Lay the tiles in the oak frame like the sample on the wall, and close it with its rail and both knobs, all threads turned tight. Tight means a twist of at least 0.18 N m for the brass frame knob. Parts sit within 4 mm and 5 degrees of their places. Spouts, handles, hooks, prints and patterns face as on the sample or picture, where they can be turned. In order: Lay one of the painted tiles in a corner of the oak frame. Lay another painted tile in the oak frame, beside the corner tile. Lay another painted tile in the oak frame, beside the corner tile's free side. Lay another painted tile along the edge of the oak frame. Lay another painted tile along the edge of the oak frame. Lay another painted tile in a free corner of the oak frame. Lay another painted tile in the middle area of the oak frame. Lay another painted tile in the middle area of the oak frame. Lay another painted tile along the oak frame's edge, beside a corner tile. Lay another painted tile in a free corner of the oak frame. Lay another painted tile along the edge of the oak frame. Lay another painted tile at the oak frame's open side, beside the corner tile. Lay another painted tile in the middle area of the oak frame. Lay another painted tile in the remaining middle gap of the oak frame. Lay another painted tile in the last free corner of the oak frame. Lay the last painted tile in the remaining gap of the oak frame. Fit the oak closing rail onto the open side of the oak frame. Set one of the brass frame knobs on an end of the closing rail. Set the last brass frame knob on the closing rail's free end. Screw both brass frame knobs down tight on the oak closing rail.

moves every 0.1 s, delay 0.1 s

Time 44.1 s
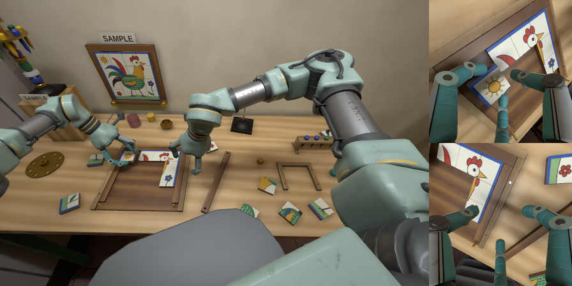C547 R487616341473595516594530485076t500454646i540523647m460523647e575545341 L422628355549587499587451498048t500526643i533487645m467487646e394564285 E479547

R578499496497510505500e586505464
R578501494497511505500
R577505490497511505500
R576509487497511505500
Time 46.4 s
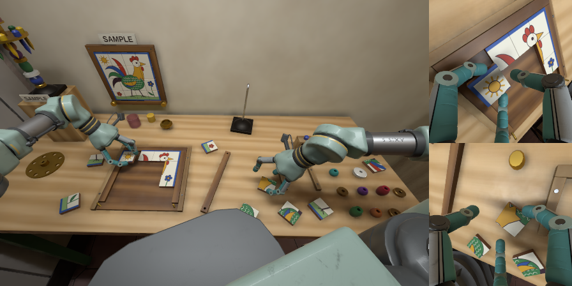C547 R547628330464591518581541458076t500454646i540523647m460523647e632555295 L421628355549587499587451498048t500526643i533487645m467487646e393565286 E479547

R497506500500501500500 L501503499t500501500i487502497m513502497
R496513501 L502507500i486502497m514503496
R494518501 L502511499t500498499i485503496
R495518501 L501512499t500499500
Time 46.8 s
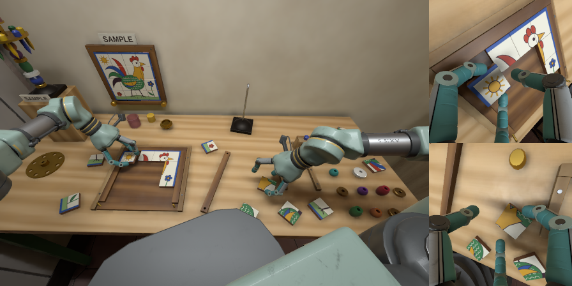C547 R546632330464591519581540458076t500454646i540523647m460523647e630556297 L422631355549587499587451498049t500527643i533487645m467487646e394566286 E479547

R495513501 L500510498
R497509500 L499507498
L500504498
L500503498
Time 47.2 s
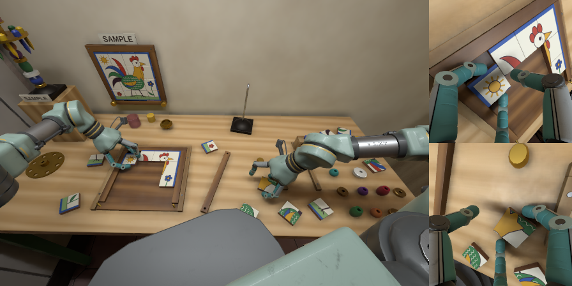C547 R545636331464591519581540458076t500454646i540523647m460523647e629557300 L422634355549587499587451498049t500526644i533487645m467487646e395568286 E479547

R499499499
Rm499501499
hold
hold
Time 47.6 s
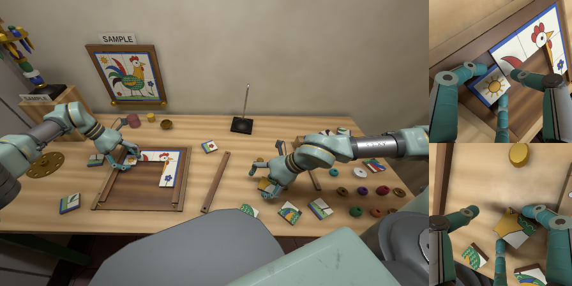C547 R545636331464591519581540458077t500454646i540523646m460523646e629557300 L422635355549587499587451498049t500526644i533487645m467487646e396568287 E479547

R500500499t500508500i493496500m508496500 L500497498t500502500i488503497m512503497
R500502499t500512500i490494500m510494500 L500496498t500509502i496499500m504498500
R500503499t500512500i490494500m510494500 L500493498501501500500t500517503i505493501m495493501
Rt500502500i497498500m502498500 L500492497502501500500t500518503i508492501m492491501
Rt500502499i493497499m507497499 L500491497506500500500i508491500m492491500
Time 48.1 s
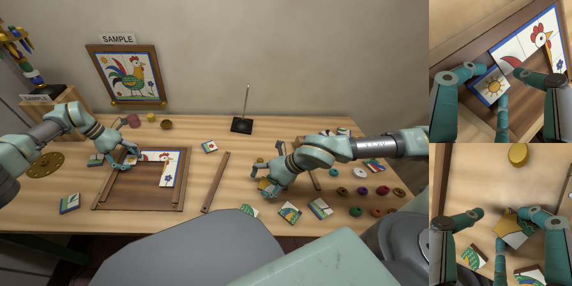C547 R545637331464591519581540458059t500465647i534518647m466518646e629557300 L422634355549587499587451497061t500538646i535483646m465483646e395567286 E479547

R499498499t500506498i488495497m512495497 L500493496510500500500i505494500m495494500
R499491499500501500500t500510497i485493496m515493496 L500494498511500499500i501497500m499497500
R496482499499503498500 L501495500510500499500
R487471502496511494500t500504499i485495496 L501496507
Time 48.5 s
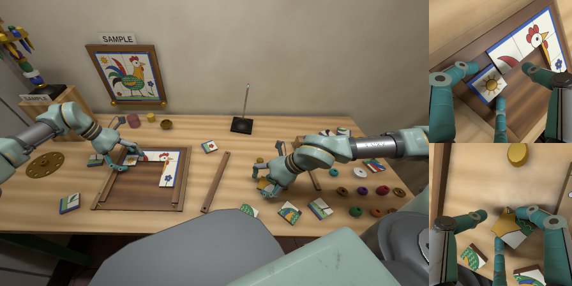C547 R545636331464592519581540457051t500471644i533515646m467515646e629556300 L422632355549587508587452492077t500546647i541477646m459477646e388568280 E479547

R475465505493520490500t500501500e466487549 L501497513504500500500
R462464509490529487500 L501499517
R454466511488535486500i486497496 L501499516
R450471512487539487500 L500499511
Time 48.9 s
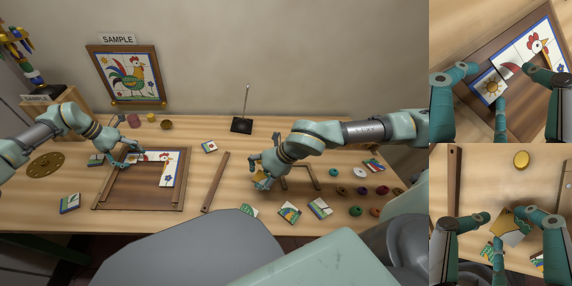C547 R537625333479596517572527436049t500473644i533513646m467514646e613552319 L422631360549586511587452490077t500546647i540477646m460477647e392568284 E479547

R448477511487540490500 L500498506
R449483509488541493500
R449488508489542495500 L500496499
R450492507491543497500 L500491496m503500500
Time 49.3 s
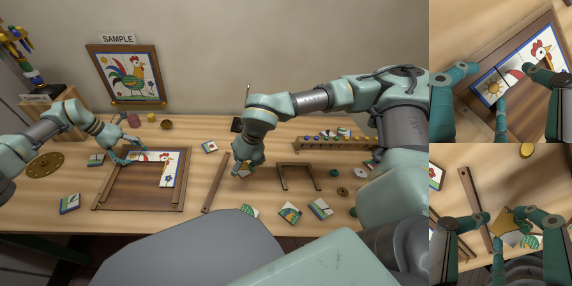C547 R520618337497600508536508407049t500473644i533513646m467514646e589548336 L423631362549586511587452490078t500546647i540477646m457477647e394568285 E479547

R451494508494543499500 L500486493
R452496506496543500500 L501480488500498500500m504500500
R453497505498543501500 L503477482499495501500m501500500
R456499503500540500500 L504475471498489502500
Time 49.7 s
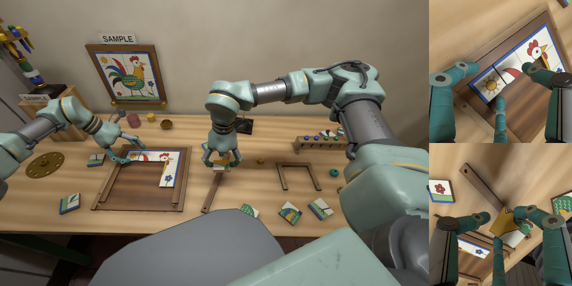C547 R504616339501600500486500401049t500473644i533513646m467514646e571551342 L423627360549586512587452491076t500546647i540477646m460477647e389565281 E479547

R459499502502537500500 L506476460497484503500m499500500
R460500501504535498500 L508479449496479504500e460494455
R457500500505537497500e448504504 L509483440496475505500e463494454
R453503500506539496500e439504501 L511489434494471505500
